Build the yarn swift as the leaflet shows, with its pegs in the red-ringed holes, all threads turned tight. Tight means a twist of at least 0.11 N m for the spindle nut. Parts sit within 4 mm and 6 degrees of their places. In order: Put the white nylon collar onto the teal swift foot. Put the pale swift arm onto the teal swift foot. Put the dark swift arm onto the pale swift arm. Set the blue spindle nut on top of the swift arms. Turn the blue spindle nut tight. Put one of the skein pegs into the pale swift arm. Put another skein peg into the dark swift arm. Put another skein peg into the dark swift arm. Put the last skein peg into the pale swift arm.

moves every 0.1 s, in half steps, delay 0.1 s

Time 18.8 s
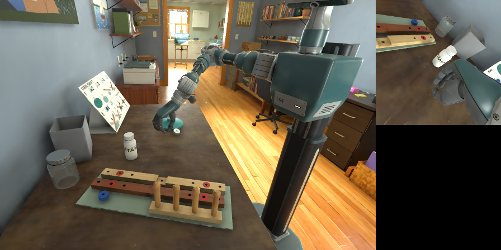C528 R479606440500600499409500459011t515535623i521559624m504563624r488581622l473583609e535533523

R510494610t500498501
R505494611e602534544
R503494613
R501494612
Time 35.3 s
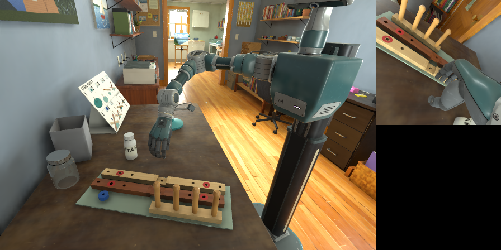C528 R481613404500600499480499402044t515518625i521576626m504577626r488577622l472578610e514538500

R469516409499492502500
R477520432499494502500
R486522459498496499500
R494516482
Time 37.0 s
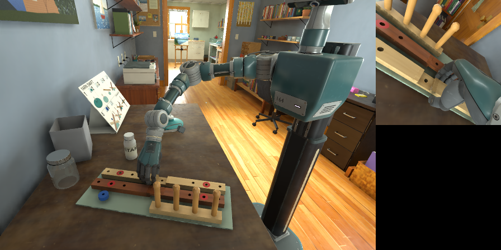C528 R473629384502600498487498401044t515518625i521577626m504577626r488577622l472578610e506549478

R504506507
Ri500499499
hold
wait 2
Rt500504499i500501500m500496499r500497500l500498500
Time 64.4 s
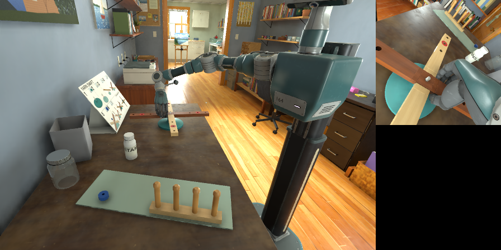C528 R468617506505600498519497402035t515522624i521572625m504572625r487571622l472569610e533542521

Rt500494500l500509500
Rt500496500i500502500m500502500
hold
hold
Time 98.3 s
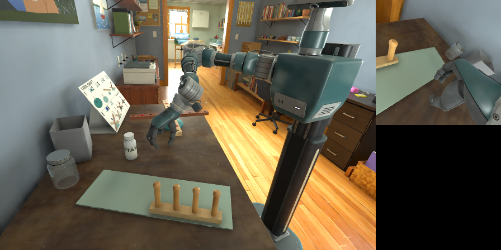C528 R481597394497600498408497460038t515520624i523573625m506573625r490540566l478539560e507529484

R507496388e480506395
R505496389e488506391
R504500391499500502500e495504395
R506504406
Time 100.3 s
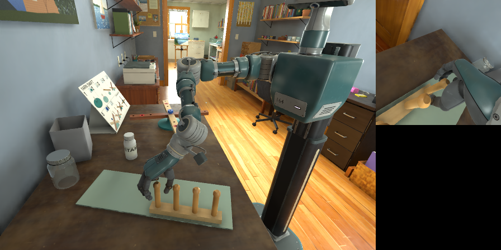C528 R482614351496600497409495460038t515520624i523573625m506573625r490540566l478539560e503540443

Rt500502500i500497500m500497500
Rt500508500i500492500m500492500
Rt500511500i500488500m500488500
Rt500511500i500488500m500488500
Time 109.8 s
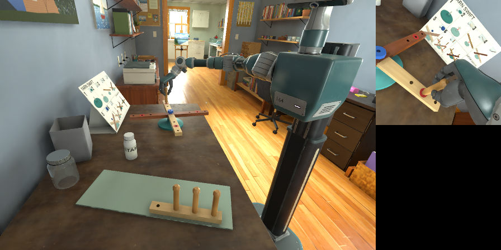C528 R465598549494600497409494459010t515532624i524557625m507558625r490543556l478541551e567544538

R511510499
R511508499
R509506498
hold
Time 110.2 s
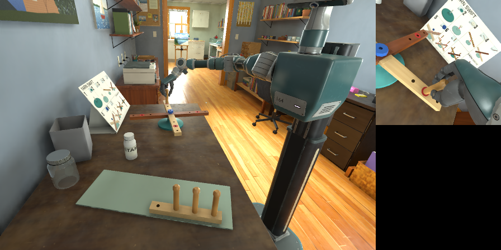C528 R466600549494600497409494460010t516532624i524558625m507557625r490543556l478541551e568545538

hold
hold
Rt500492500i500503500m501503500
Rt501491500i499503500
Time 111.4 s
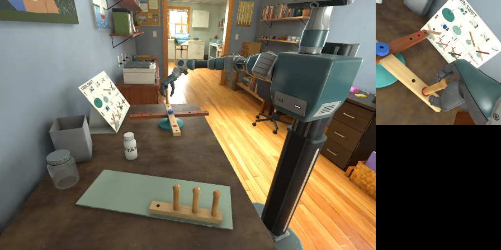C528 R466600549494600497409494459031t515519624i521565625m506565624r490543556l478541551e568545538

Ri500504500m498505501
Ri500504500m498505500
R502494499i500504500m499504500e494504498
R502478499i500505500e496504499
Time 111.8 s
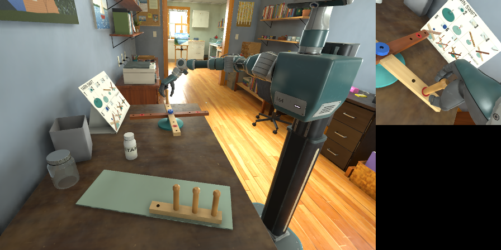C528 R466600549494600497409494459035t515520624i521568625m505570625r490543556l478541551e568545538

R502458499e498498499
R503446497e498494499
R503446495e496498499
R505452491
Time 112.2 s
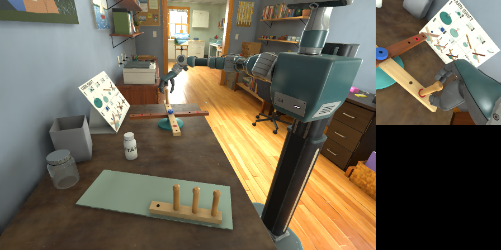C528 R466593550494600498409494459039t515520624i521574625m504573625r490543556l478541551e569545538

R505460483501498498500
R510474455501494498500
R511486426500492500500
R515496405500490500500
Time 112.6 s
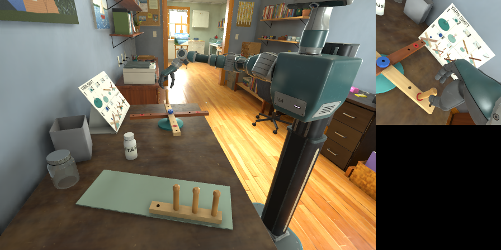C528 R467585545495600498410494458039t515520624i521574625m504573625r490543556l478541551e570545539

R516498393500488500500
R519500391498488499500e512506501
R517502391498486501500e508508500
R517504391498484501500
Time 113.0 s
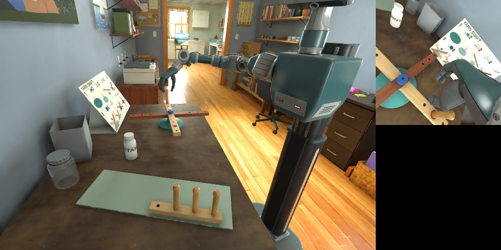C528 R471585524495600498413495450039t515520624i521574625m504573625r490543556l478541551e575546539

R517504389500484500500
R517504389500484500500
R517504391500482500500
R517504391498482499500e472496495
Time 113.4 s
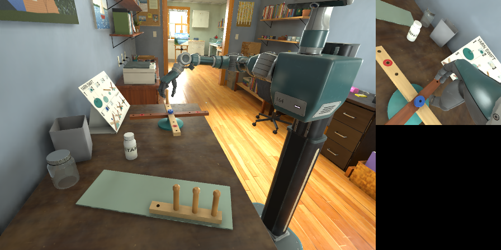C528 R474586500495600497420494441039t515520624i521574625m504573625r490543556l478541551e574545539

R517504391498482499500
R517504391500482500500
R519506389500482500500
R517504389498480501500
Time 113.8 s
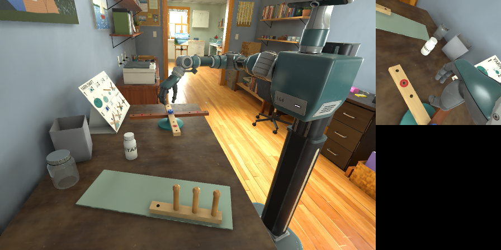C528 R478587477496600496428495431039t515520624i521574625m504573625r490543556l478541551e567542538

R517506391498480499500
R517506391500480500500
R519504391499480502500
R519504391499480502500
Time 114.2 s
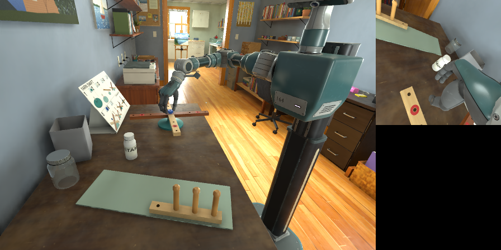C528 R481589457497600495438495422039t515520624i521574625m504573625r490543556l478541551e554537534

R519504391500482500500
R517504389498482499500
R517504391498482499500
R516504393499482502500e427476439
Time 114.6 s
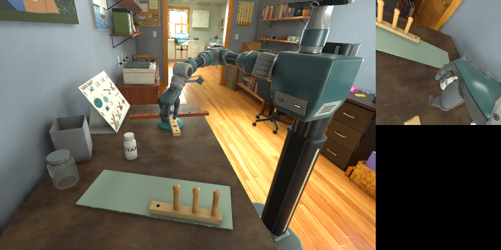C528 R485590431498600495451494413039t515520624i521574625m504573625r490543556l478541551e537532525

R519506391499480502500e428476429
R519504391499482502500e431480424
R519506391500482500500e435486418
R517504391498482499500e440488414
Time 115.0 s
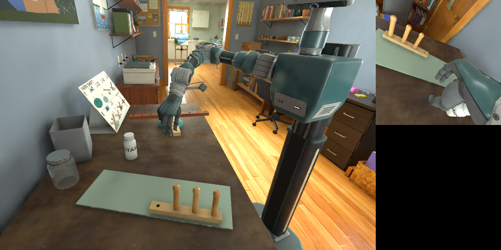C528 R488592407498600495463495407039t515520624i521574625m504573625r490543556l478541551e521528510

R517506391498484499500
R519506391499486502500
R519506391499486502500
R519508391500486500500e465504399
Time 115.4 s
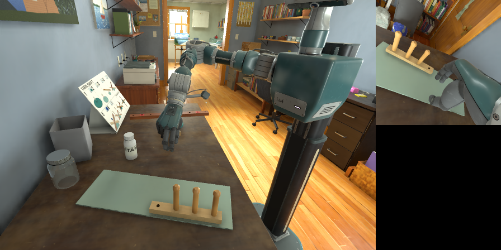C528 R491593384499600494475494403039t515520624i521574625m504573625r490543556l478541551e509526490

R516510393498486499500e473504402
R517512397498488501500e480506404
R515512405499490502500e487510410
R514512425499492502500
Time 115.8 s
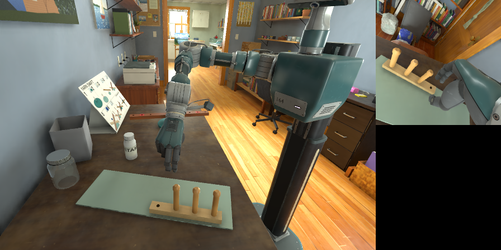C528 R495595361500600494485494401039t515520624i521574625m504573625r490543556l478541551e503527468

R510512449500494500500
R507508475
hold
R502500501498500501500
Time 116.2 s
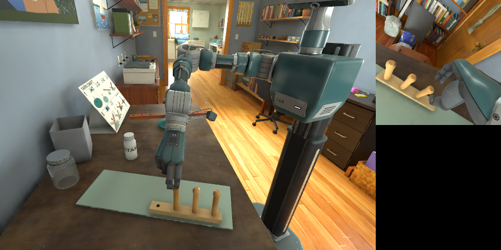C528 R496598350500600494489495401039t515520624i521574625m504573625r490543556l478541551e502529456

R502500501
hold
hold
hold
R504500501
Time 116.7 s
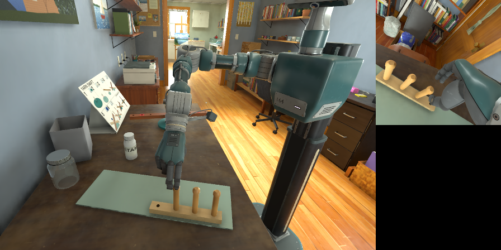C528 R496598349500600493489493401039t515520624i521574625m504573625r490543556l478541551e502529456

hold
R502500501
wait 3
R506520502
R507542504
R508556502
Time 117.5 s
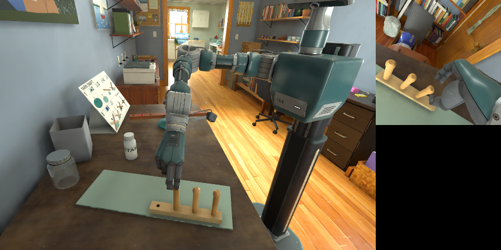C528 R496599350500600493489493401039t515520624i521574625m504573625r490543556l478541551e502530457

R504554499500500500500e499526489
R504546499e500518492
R502534499
R502516499
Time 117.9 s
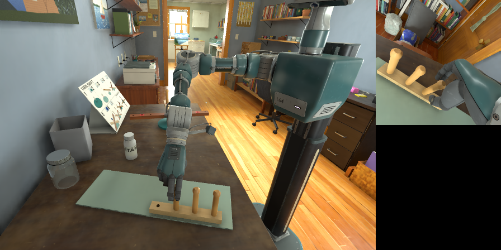C528 R497611350500600494489494401039t515520624i521574625m504573625r490543556l478541551e502535455

R502504501
R504500501
hold
Rt500504500i503499500m502498500r500497510l501498509
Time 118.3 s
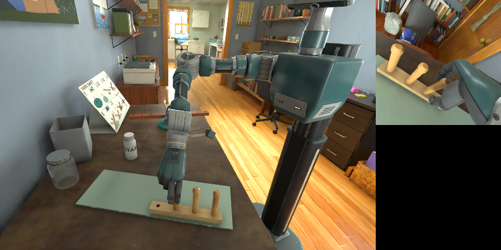C528 R497613350500600493489493401039t515520624i521574625m504573625r490543556l478541551e502537455

Rt500509500i503493500m502492500
Rt500513500i502489500m502489500r500498509
Rt500512500i500489500m500488500
Rt500504500i500490500m500495500
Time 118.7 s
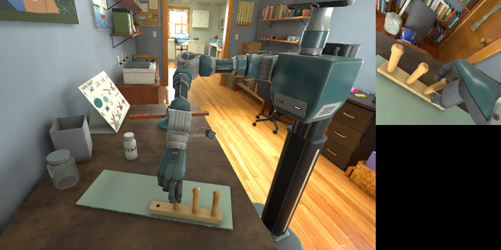C528 R497613350500600493489493401025t515527625i524568625m506567625r490540565l479539559e502537455

Rt500504500i500495500m500495500
Rt500501500i500501500m500499500
Rt500507498i500500499m500497499r500500499l500500499
Rt501512496i499497498m500495497r500500497l500500497
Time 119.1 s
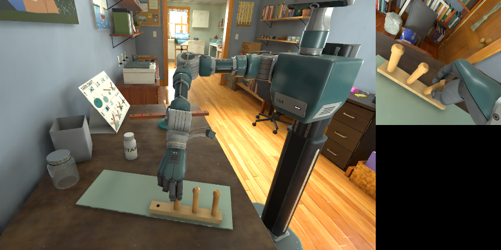C528 R497613350500600493489493401013t516532625i524560625m506561626r490540566l479539560e502537455

R502496499t500507497i500498499m500496498
R502478499t500504498r500500497
R504460501t500506498i500498500m499495498r500500497l501501498
R506460516t500508498m499494498l501501498
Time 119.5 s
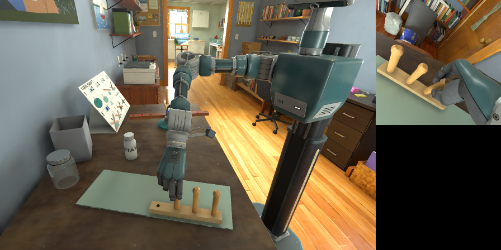C528 R497611350500600494489494401012t516534624i524560624m507561625r490540563l479539557e502536455

R507468535r500500497l501501498
R510476563i499497499r500500497l500500498
R515480585t500509498i499496499m500493498l500500498e509484581
R519486600m500493497r500501497l500500498e516484593
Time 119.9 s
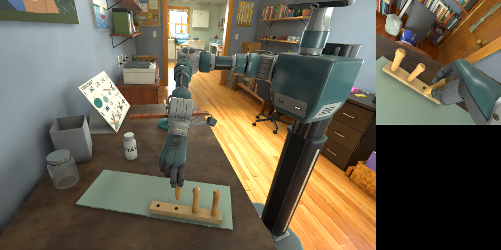C528 R498604358500600493489493401011t516535624i524560625m506561625r490540560l479541554e502532464

R518486602t500510497m500493497l500501498e524488602
R518488604t500512496i499496498m500492496e532494604
R518486604t500513496r499501499l500501498e540494604
R518488604
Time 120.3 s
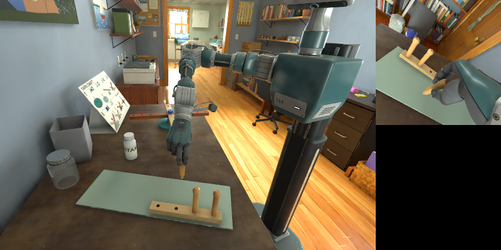C528 R501601380499600493489493401010t516535624i523559625m506560625r490541557l478541552e507529486

R518490604r500502499
R518492604
R518490604
R517490606
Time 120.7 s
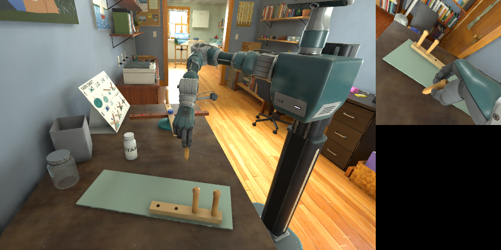C528 R504599403499600493489493401010t516535624i523559624m506560625r490542556l478542551e520530508

R518490604
R516490604
R516490604
R515490606
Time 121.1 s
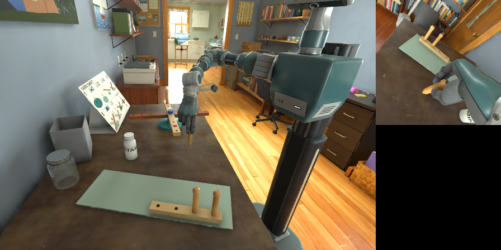C528 R507597425499600493489493401010t516535624i523559624m506560625r490543556l478542551e539535527

R515492606
R515492606t499512496r499501500e608532537
R516492604
R516492604
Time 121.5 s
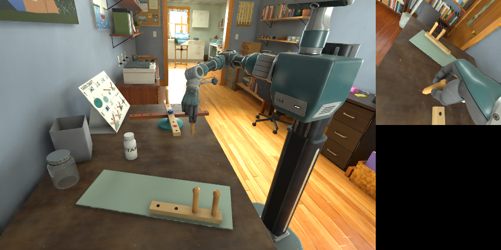C528 R509595445499600493489493401010t516535624i523559624m506560625r490543556l478542551e563540537

R515492606
R513492607
R513492607e568524500
R513492607
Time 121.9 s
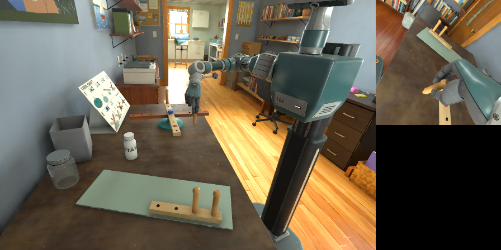C528 R513593471499600493490493401010t516535624i523559624m506561625r490543556l478542551e582545540

R513492605
R513494605
R511496605e528508497
R512496603e519508497
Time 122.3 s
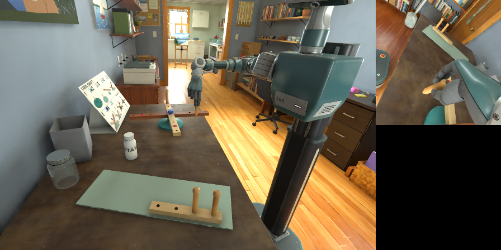C528 R515592491498600493490493401010t516535624i523559624m506561625r490543556l478542551e594548539

R511498596e515504498
R507502574
R505506549
R502504523
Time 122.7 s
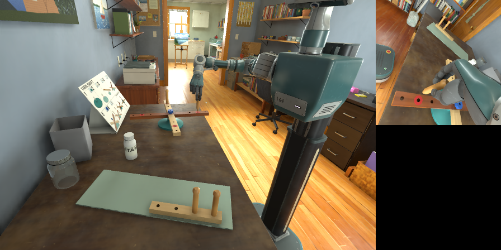C528 R518592514498600493490492401010t516535624i523559624m506561625r490543556l478542551e598550539

hold
hold
R499498498502500501500
R499500498
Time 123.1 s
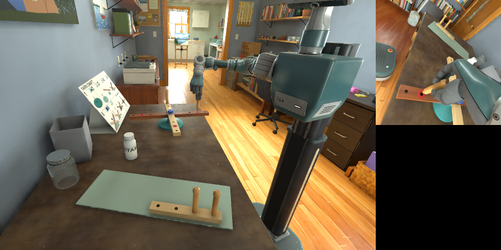C528 R518592517498600493490493401010t516535624i523559624m506561625r490543556l478542551e599549539

R501504498506500502500
R502510499508500502500
R502510499
R501508498
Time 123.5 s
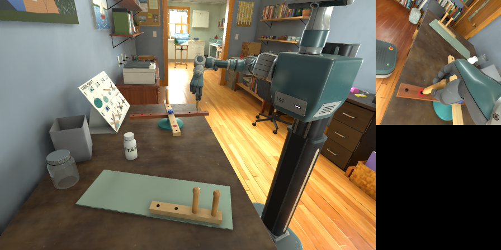C528 R518593517497600497490496401010t516535624i523559624m506561625r490543556l478542551e599549539

R501504498
hold
hold
hold
Rt498512496i500496499m500491496
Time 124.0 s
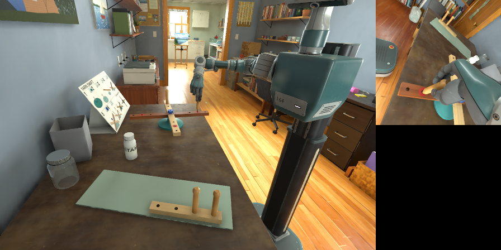C528 R518595517497600497490497401010t516535624i523559624m506561625r490543556l478542551e599549539

hold
R497498495
hold
hold
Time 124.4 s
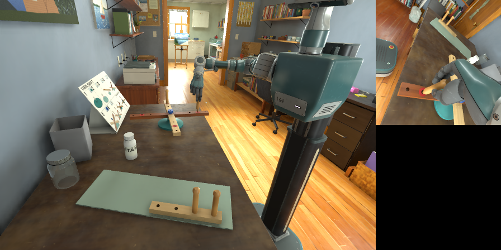C528 R518595517497600497490497401010t515535624i524559624m506561625r490543556l478542551e599549539

hold
R502500499
R505498497
R505498497
hold
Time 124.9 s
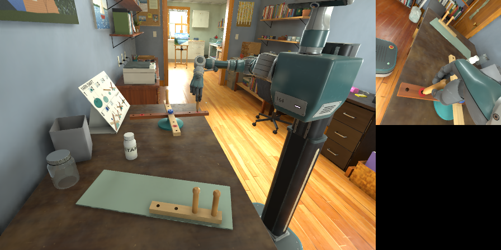C528 R518595517497600497490497401010t515535624i524559624m506561625r490543556l478542551e599549539

R501500498
Rt500512496i499497500
hold
hold
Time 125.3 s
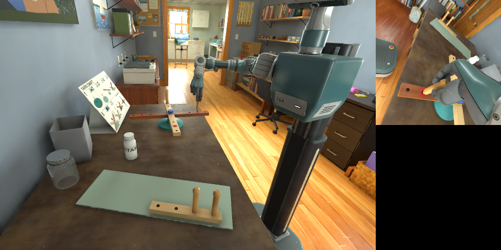C528 R518594517497600497490497401010t515535624i524559625m506561625r490543556l478542551e600549539

R501500498
R501502496
R501504496
R501504498
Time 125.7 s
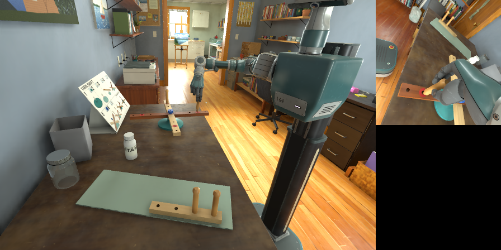C528 R519595517497600497490497401010t515535624i523559625m506561625r490543556l478542551e600549539

R501504498
R501504498
hold
hold
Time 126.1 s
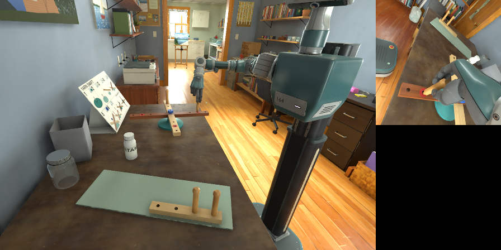C528 R519596517497600497490497401010t515535624i523559625m506561625r490543556l478542551e600549539

hold
R501496498t501512496i499497498
R501494498
R501494498
R501494496
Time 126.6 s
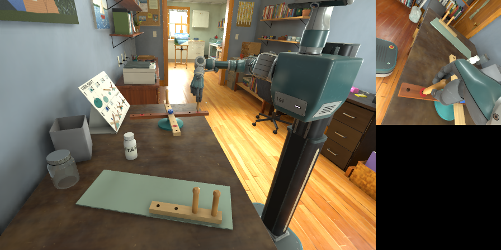C528 R519595517497600497490497401010t515535624i523559624m506561625r490543556l478542551e600549539

hold
R501496498
hold
hold
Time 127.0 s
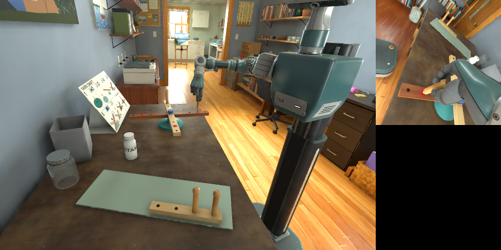C528 R519595517497600497490497401010t515535624i523559624m506561625r490543556l478542551e600549539

R499502498
R498504499
R498504499
R501504498
R501504496
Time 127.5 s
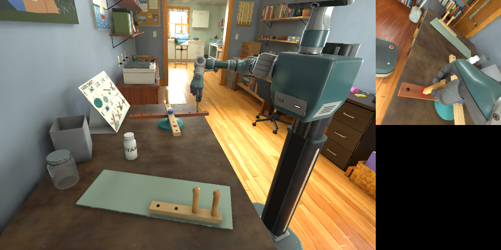C528 R518595517497600497490497401010t515535624i523559624m506561625r490543556l478542551e600549539

hold
R501502498
hold
hold
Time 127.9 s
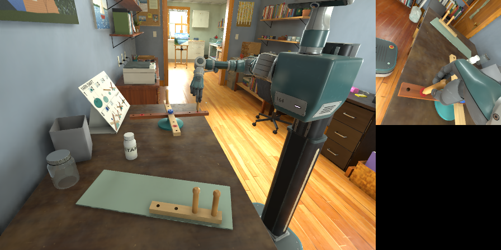C528 R518596517497600497490497401010t515535624i523559624m506561625r490543556l478542551e600549539

hold
R501500498
R501504498
R501508498
R501508498
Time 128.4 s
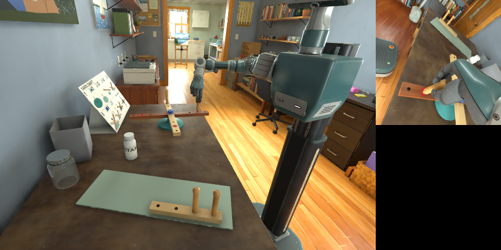C528 R518597517497600497490497401010t515535624i523559624m506561625r490543556l478542551e600549539

R501510496
R501512496
R501510498
R501506498
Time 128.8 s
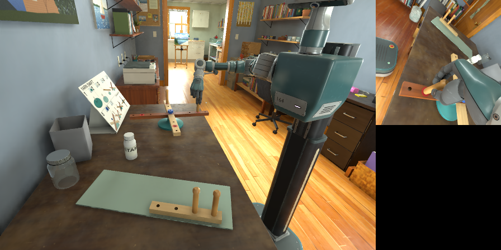C528 R519599517497600497490497401010t515535624i523559624m506561625r490543556l478542551e600549539

R499504498
hold
hold
hold
Rt502492501i500503500m501503500
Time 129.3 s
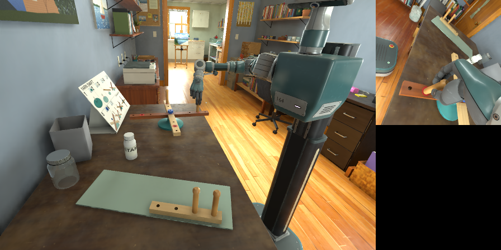C528 R518600517497600497490497401010t515535624i523559624m506561625r490543556l478542551e599550539

Rt504492501i499503500
Rt505492501i499503500
Rt501492500i499503500m500503500
Rt497493500i499503500m499503500
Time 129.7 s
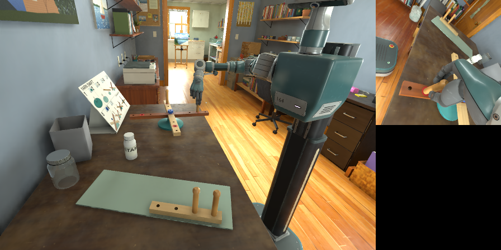C528 R518600517497600497490497401020t519528625i522562624m507563625r490543556l478542551e599550539

Rt496493499i499504500m499503499
Rt497496500i499505501m499503500
Ri500505501m498504500
Rt499500500i500505501m498504501
